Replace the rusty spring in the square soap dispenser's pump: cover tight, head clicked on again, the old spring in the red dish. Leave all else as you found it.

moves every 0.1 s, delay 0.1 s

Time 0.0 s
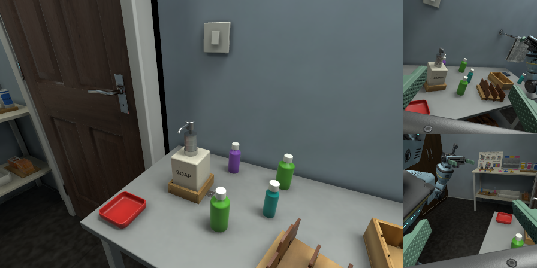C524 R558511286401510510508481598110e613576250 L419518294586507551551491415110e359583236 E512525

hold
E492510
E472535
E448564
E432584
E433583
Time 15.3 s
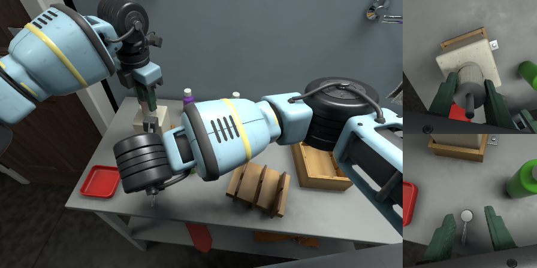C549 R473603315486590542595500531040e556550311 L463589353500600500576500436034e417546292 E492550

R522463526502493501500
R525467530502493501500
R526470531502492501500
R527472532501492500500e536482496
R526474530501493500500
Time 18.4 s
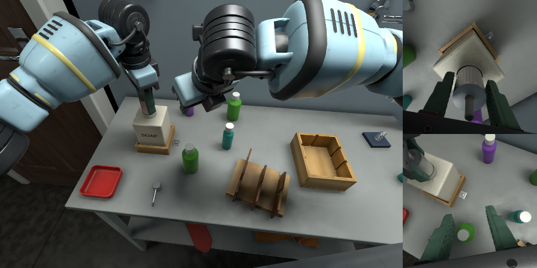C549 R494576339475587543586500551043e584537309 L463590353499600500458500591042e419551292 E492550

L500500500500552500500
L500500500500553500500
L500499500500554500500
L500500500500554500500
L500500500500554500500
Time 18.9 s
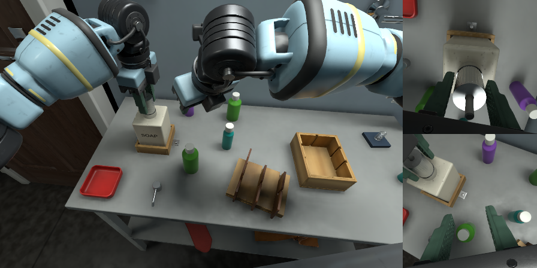C549 R494576339475587543586500551043e584537309 L463590353500600500545500589042e418549292 E492550

L500500500500553500500
L500500500500553500500
L500500500500554500500
L500500500500554500500
L500500500500554500500
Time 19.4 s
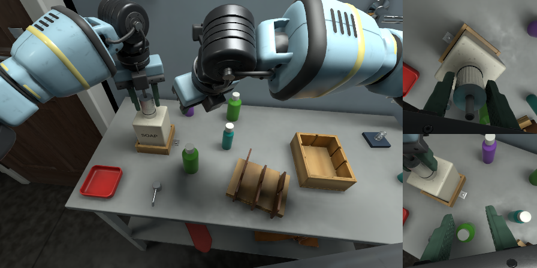C549 R494576339475587543586500551043e584537309 L463590353500600500600500510042e417547292 E492550

L500500500500553500500
L500500501500553500500
L500500500500554500500
L500500500500554500500
L500500500500554500500
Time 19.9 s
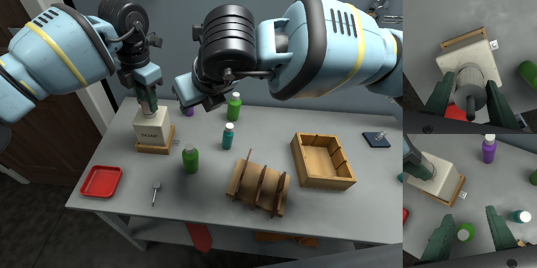C549 R494576339475587543586500551043e584537309 L463590353500600500561500421042e417545292 E492550

L500500500500553500500
L500500500501553500500
L500500500501554500500
L500500500500554500500
L500500500500554500500
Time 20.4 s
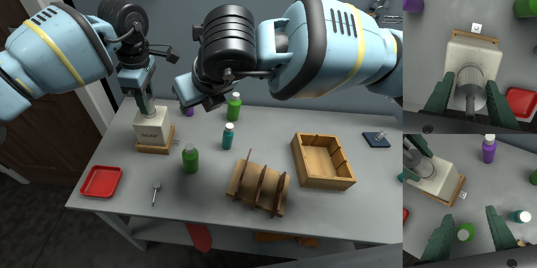C549 R494576339475587543586500551043e584537309 L463590353500600501465501406042e416543292 E492550

L500500500500553501500
L499500500500553501500
L500500500500554500500
L500500500500554500500
L500500500500553500500
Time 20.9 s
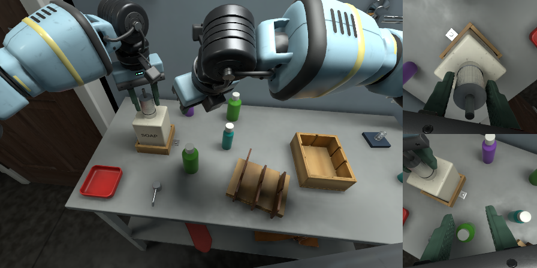C549 R494576339475587543586500551043e584537309 L463590353500600500402500480042e416542292 E492550

L500500500500550500460
L500500500500533501460
L500500500500511501460
L500500500500482500500
L500500500500458499462
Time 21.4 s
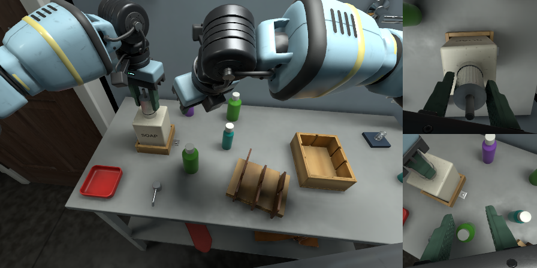C549 R494576339475587543586500551043e584537309 L463590353500600500406500534034e416542292 E492550

L500500500500447499500
L500500500500445499500
L500500500500446499500e500505500
L500500500500446499500
L500500500500446499500
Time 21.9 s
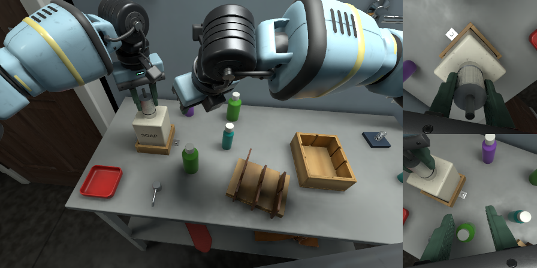C549 R494576339475587543586500551043e584537309 L463590353499600500420499441034e417543292 E492550

L500500500500445499500
L500500501500445499500
L500500501501446499500
L500500501501446499500
L500500501501445499500
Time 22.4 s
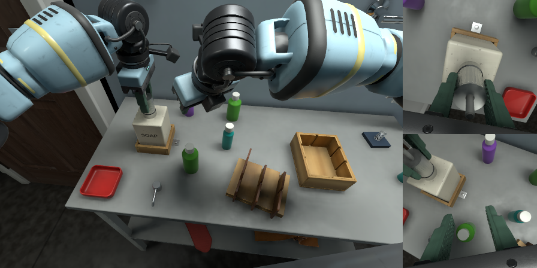C549 R494576339475587543586500551043e584537309 L463589353499600500509500400034e417544292 E492550

L500500501501446500500
L500500501501446500500
L500500501501446500500
L500500501501446500500
L500500501501445500500
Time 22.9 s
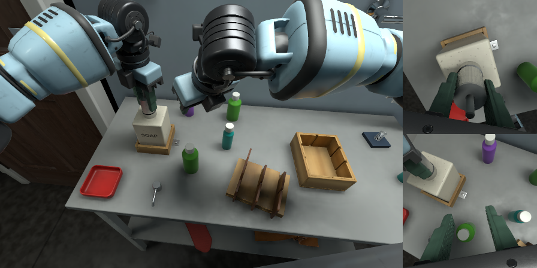C549 R494576339475587543586500551043e584537309 L463589353500600499590500456034e417546292 E492550

L500500501501445500500e501507500
L500500501501446500500
L500500501501446500500
L500500501500446500500
L500500501500445500500
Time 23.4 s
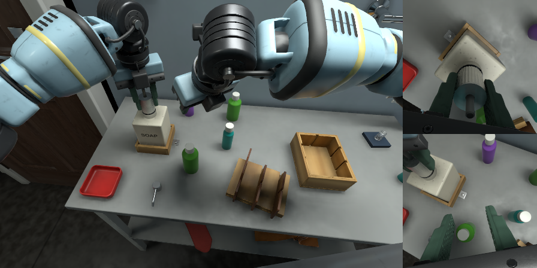C549 R494575339475587543586500551043e584537309 L463589353500600500579500562034e418548292 E492550

L500500501500445500500
L499500501500446500500
L499500501500446500500
L499500500500446500500
L499500500500445500500
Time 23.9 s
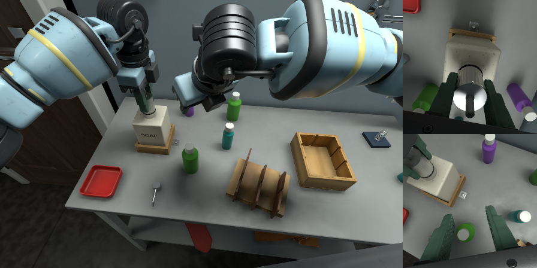C549 R494576339475587543586500551043e584537309 L463589353500600500498500600034e418550292 E492550

L499500500500449500500
L500500500500468500500
hold
hold
L499500500500500500500
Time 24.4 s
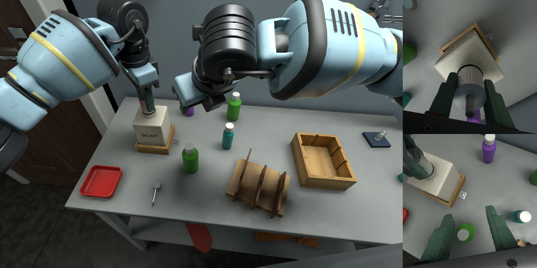C549 R494576339475587543586500551043e584537309 L463589353500600500443500582034e419552292 E492550

L499500500500500500510
L499500500500502500508
L500500500500507500500
L501500500500525500500
L501500500500544500500
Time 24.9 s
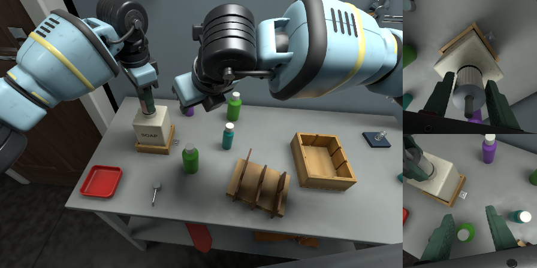C549 R494576339475587543586500551043e584537309 L463589353500600500451500587042e419551292 E492550

L500500500500552500500
L499500500500553500500
L500500500500553500500
L500500500500554500500
L500500500500554500500
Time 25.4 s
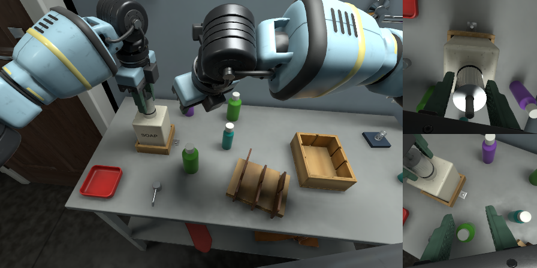C549 R494576339475587543586500551043e584537309 L463589353500600500544500590042e418548292 E492550

L500499500501553500500
L500499500501553500500
L500500500500554500500
L500501500500554501500
L501500500500554500500
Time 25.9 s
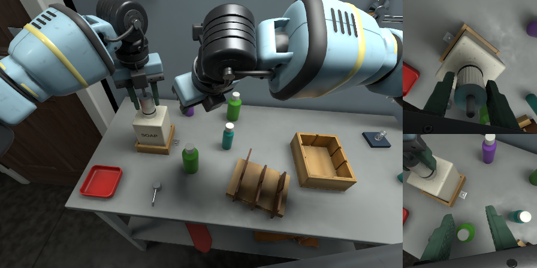C549 R494576339475587543586500551043e584537309 L463589353500600500600500510042e417546292 E492550

L500499500500554500500
L500500501500553500500
L500500500500553500500
L500500500500554500500
L500500500500554500500
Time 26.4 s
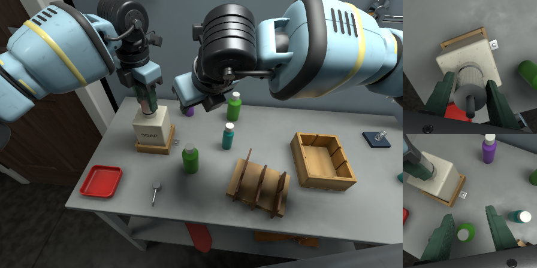C549 R494576339475587543586500551043e584537309 L463589353500600500553500415042e417544292 E492550

L500500500500553500500
L500500500500553500500
L500500500501554500500
L500500500501554500500
L500500500500554500500
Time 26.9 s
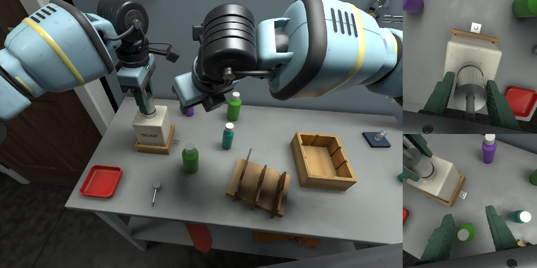C549 R494576339475587543586500551043e584537309 L463589353500600501465501406042e416543292 E492550

L500500500500553501500
L500500500500553501500
L500500500500554500500
L500500500500554500500
L500500500500553500500
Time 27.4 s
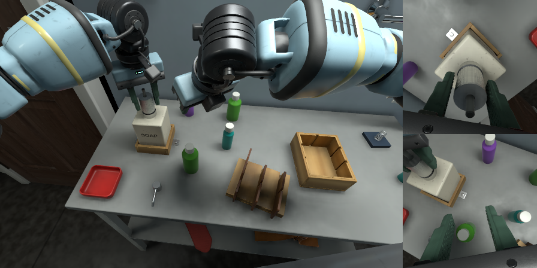C549 R494576339475587543586500551043e584537309 L463589353500600500402500480042e416542292 E492550

L500499500500550500460
L500500500500533500460
L500500500500511500461
L500500500500482500500
L500500500500458500500
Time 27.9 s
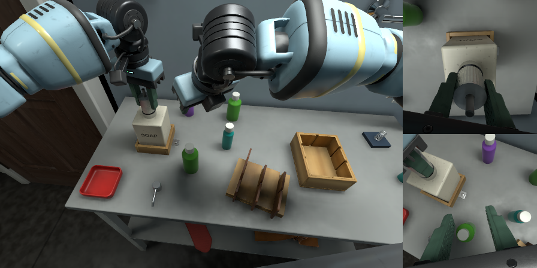C549 R494576339475587543586500551043e584537309 L463589353500600500406500534034e416541292 E492550

L500500500500447500500
L500500500500445500500
L500500500500446500500
L500500500500446499500
L500500500500445499500
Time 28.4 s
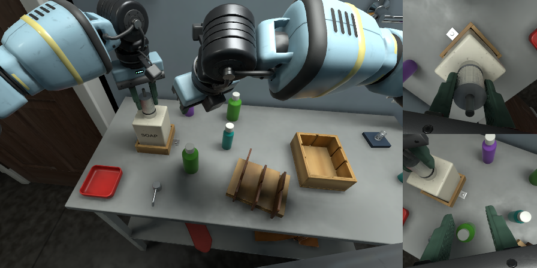C549 R494576339475587543586500551043e584537309 L463589353500600500419500441034e416542292 E492550

L500500500500445499500e502507501
L500500500500446499500
L500500500500446499500
L500500500500446499500
L500500501500446499500
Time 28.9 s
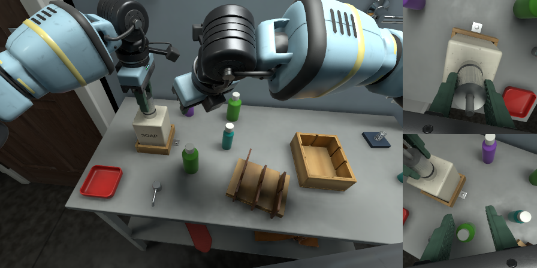C549 R494576339475587543586500551043e584537309 L463589353499600500519500402034e417545292 E492550

L500500501500445499500
L500500501500445499500
L500500501500446499500
L500500501501446499500
L500500501501445499500
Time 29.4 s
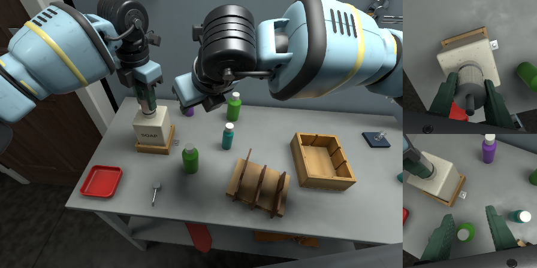C549 R494576339475587543586500551043e584537309 L463589353500600500590500456034e417546292 E492550

L500500501500445500500
L500500501500446500500
L500500501500446499500
L500500501500446499500
L500500501500446500500
